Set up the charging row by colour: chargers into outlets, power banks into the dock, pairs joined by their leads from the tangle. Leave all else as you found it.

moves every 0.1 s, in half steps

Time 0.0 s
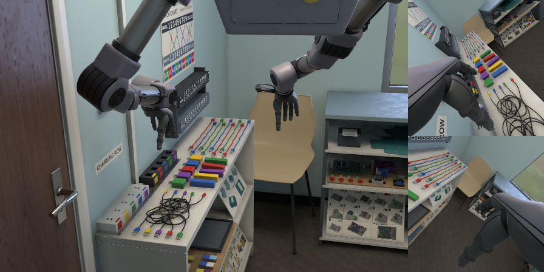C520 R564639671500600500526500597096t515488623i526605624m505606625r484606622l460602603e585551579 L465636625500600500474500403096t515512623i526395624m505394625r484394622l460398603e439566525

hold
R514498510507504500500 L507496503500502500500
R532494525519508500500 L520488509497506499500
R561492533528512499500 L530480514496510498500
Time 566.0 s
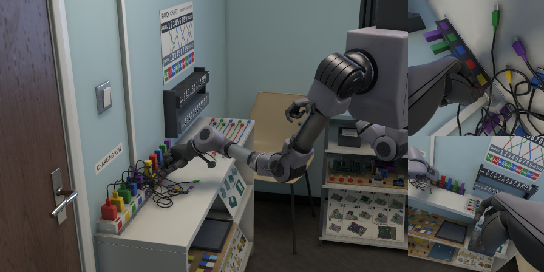C520 R586656716464591481412474540009t516529609i522563610m505543574r489540566l473538560e660659656 L458679658420545461526466409003t522455623i522440624m505434625r489467567l474468561e560651603

hold
hold
hold
Lt499504501i499512497
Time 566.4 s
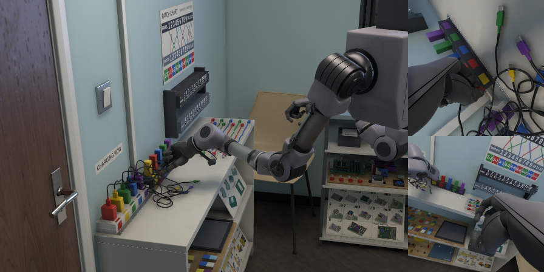C520 R586656716464591481412474540009t516529609i522563610m505543574r489540566l473538560e660659656 L458678659420545460526466409003t522455623i522440624m505434625r489467567l474468561e560651603

Lt499506502i498522489
Lt499506502
Lt500497500i499516490
Lt501485497i499513492
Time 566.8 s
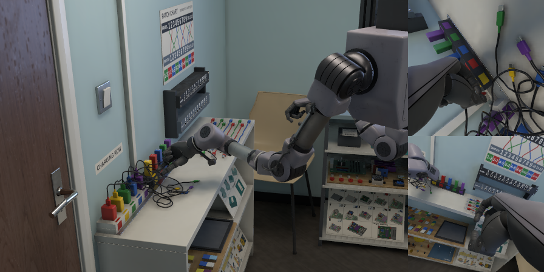C520 R586656716464591481412474540009t516529609i522563610m505543574r489540566l473538560e660659656 L458678659420545460526466409010t520469627i520454617m505434625r489467567l474468561e560651603

Lt503474492i499513491
Lt505466486i499515490
hold
Lt502485494
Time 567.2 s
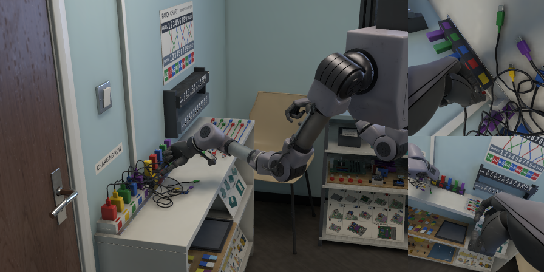C520 R586656716464591481412474540009t516529609i522563610m505543574r489540566l473538560e660659656 L458678659420545460526466409008t520466626i521452618m505434625r489467567l474468561e560651603

Lt503479491
Lt504472487
Lt505464482
Lt506457477
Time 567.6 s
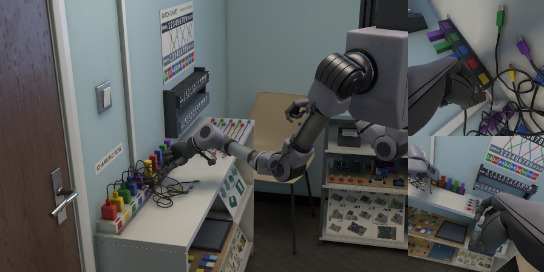C520 R586656716464591481412474540009t516529609i522563610m505543574r489540566l473538560e660659656 L458678659420545460526466409008t520466625i521453618m505434625r489467567l474468561e560651603

Lt507453473
hold
hold
hold
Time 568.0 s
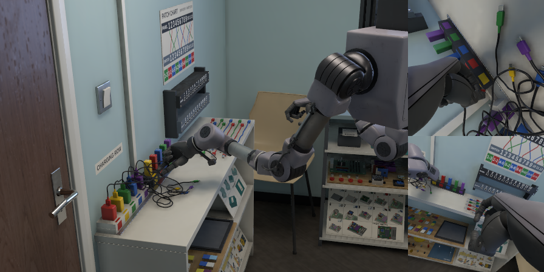C520 R586656716464591481412474540009t516529609i522563610m505543574r489540566l473538560e660659656 L458678659420545460526466409005t521461624i521448620m505434625r489467567l474468561e560651603

hold
hold
Lt499497500
Lt499496499
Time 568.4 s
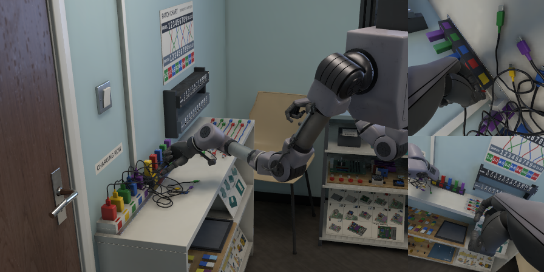C520 R586656716464591481412474540009t516529609i522563610m505543574r489540566l473538560e660659656 L458678659420545460526466409008t520466626i521452618m505434625r489467567l474468561e560651603

Lt499492498
Lt501483495i499516489
Lt503474490i499516488
Lt504467486i499516487
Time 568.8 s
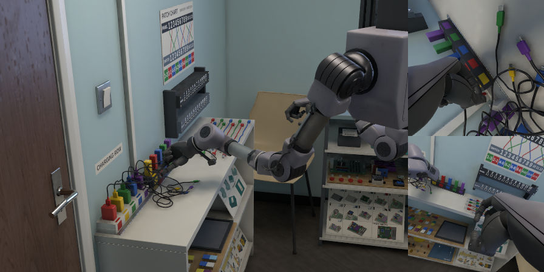C520 R586656716464591481412474540009t516529609i522563610m505543574r489540566l473538560e660659656 L458678659420545460526466409009t519468626i520455617m505434625r489467567l474468561e560651603

hold
Lt503485496
Lt504479494
Lt505472491
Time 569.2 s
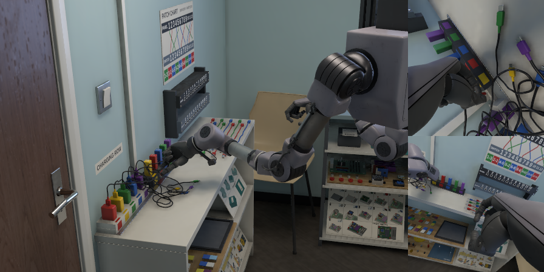C520 R586656716464591481412474540009t516529609i522563610m505543574r489540566l473538560e660659656 L458678659420545460526466409009t520468626i520455617m505434625r489467567l474468561e560651603

Lt506464487i499517487
Lt506458482
Lt506455477
hold
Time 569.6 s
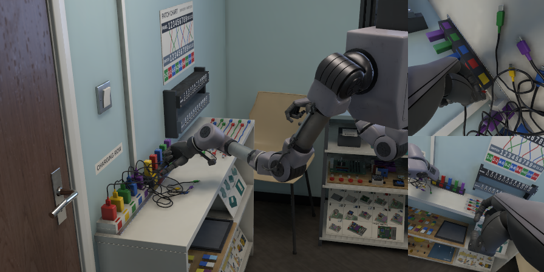C520 R586656716464591481412474540009t516529609i522563610m505543574r489540566l473538560e660659656 L458678659420545460526466409006t521463626i521450618m505434625r489467567l474468561e560651603

hold
hold
hold
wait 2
Lt500495497i499511498
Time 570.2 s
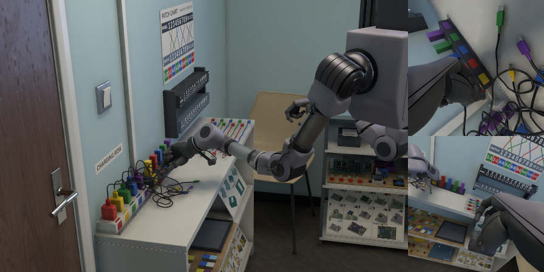C520 R586656716464591481412474540009t516529609i522563610m505543574r489540566l473538560e660659656 L458678659420545460526466409006t521463626i521449619m505434625r489467567l474468561e560651603

Lt500492495
Lt500489493i499511498
Lt501480490i499511497
Lt503472488i499512497
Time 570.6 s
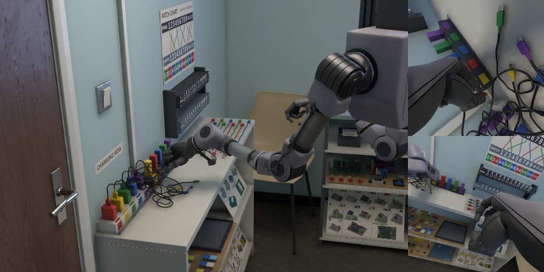C520 R586656716464591481412474540009t516529609i522563610m505543574r489540566l473538560e660659656 L458678659420545460526466409010t519468624i521453621m505434625r489467567l474468561e560651603

Lt504468487i499514494
hold
hold
hold
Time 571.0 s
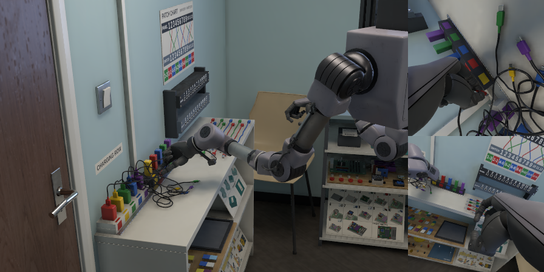C520 R586656716464591481412474540009t516529609i522563610m505543574r489540566l473538560e660659656 L458678659420545460526466409006t520462623i521447625m505434625r489467567l474468561e560651603

hold
L507486496501500497500
L515474490501502494500
L535478480504504491500
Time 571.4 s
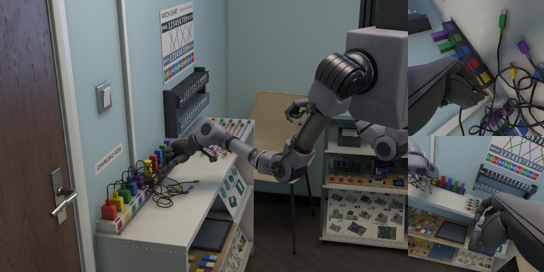C520 R586656716464591481412474540009t516529609i522563610m505543574r489540566l473538560e660659656 L460674657421547462524467409006t520462623i521447625m505434625r489467567l474468561e561651602

L553488471505506485500
L569494466507510481500
L576494467508514479500
L580494469506518480500
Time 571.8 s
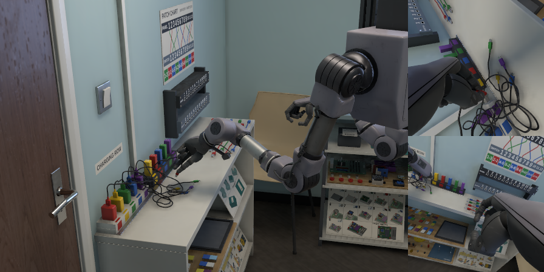C520 R586656716464591481412474540009t516529609i522563610m505543574r489540566l473538560e660659656 L475673651425559471512469406006t520462623i521447625m505434625r489467567l474468561e568656594

L577492473505518482500
L571490477507518484500
L559490482506516487500
L535492488503510493500
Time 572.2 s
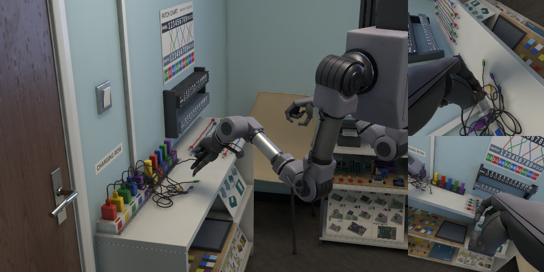C520 R586656716464591481412474540009t516529609i522563610m505543574r489540566l473538560e660659657 L489671647428567483497472404006t520462623i521447625m505434625r489467567l474468561e576659586

L512498497501504497500
hold
hold
hold
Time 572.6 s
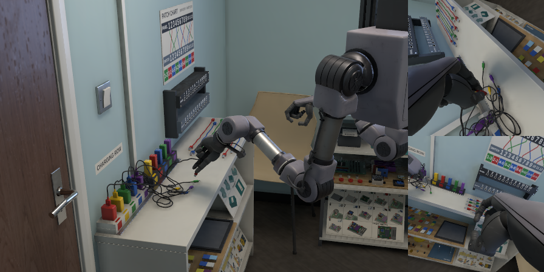C520 R586656716464591481412474540009t516529609i522563610m505543574r489540566l473538560e660659656 L489671647428568484496472404006t520462623i521447625m505434625r489467567l474468561e577660585

B500500501
B497505510
B492514526
B485525544
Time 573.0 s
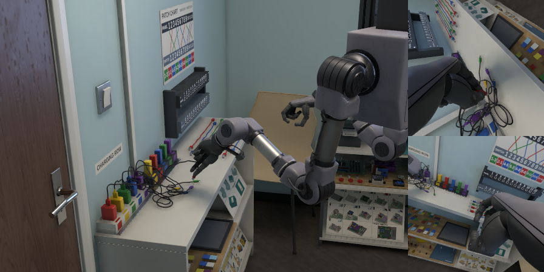C520 R579656711465591480410474536009t516529609i522563610m505543574r489540566l473538560e657659655 L486671637429568480501473404006t520462623i521447625m505434625r489467567l474468561e577660581

B480533557
B477536564
B477536564
B479533560
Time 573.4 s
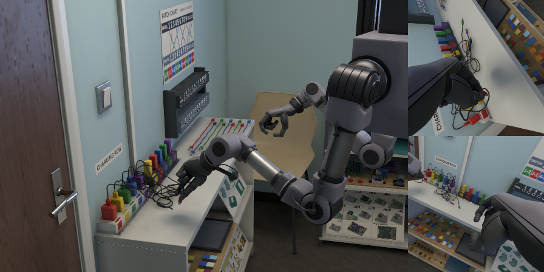C520 R557656684469591474406474521009t516529609i522563610m505543574r489540566l473538560e642659641 L477671596433568469516473405006t520462623i521447625m505434625r489467567l474468561e576660554

B484526548
B489518533
B495508514
hold
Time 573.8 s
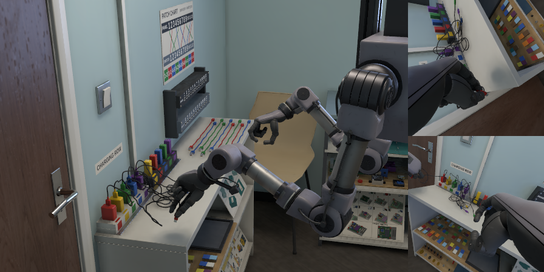C520 R545657665472591471404474511009t516529609i522563610m505543574r489540566l473538560e634659632 L475671569437568462526472407006t520462623i521447625m505434625r489467567l474468561e578660538

hold
hold
hold
hold
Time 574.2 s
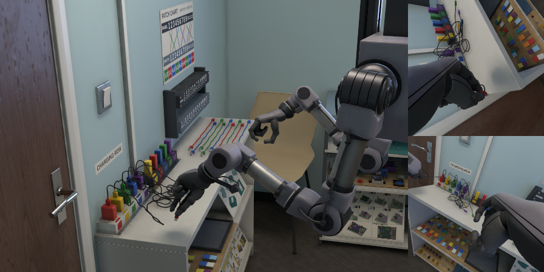C520 R546656667471591471404474511009t516529609i522563610m505543574r489540566l473538560e635659633 L475671571437568462526472407006t520462623i521447625m505434625r489467567l474468561e578660539

hold
hold
hold
hold
